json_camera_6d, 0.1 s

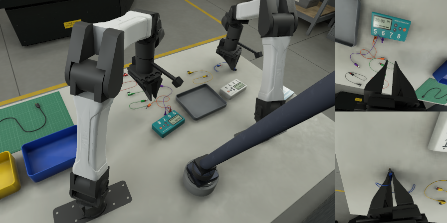R 308 -205 1053, -6 67 74, -55 59 -59, 7. L -51 -50 762, -9 67 74, -74 45 -50, 18. Camera 631, 6 -68 -73
{"right": {"position": [0.308, -0.205, 1.053], "rotation": [0.830, 0.442, -0.339, -0.554, 0.591, -0.586], "gripper": 0.007}, "left": {"position": [-0.051, -0.050, 0.762], "rotation": [0.671, 0.585, -0.455, -0.737, 0.455, -0.501], "gripper": 0.018}}

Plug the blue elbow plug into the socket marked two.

{"right": {"position": [0.298, -0.208, 1.033], "rotation": [0.810, 0.462, -0.361, -0.584, 0.574, -0.575], "gripper": 0.000}, "left": {"position": [-0.041, -0.069, 0.754], "rotation": [0.645, 0.607, -0.463, -0.760, 0.449, -0.470], "gripper": 0.018}}
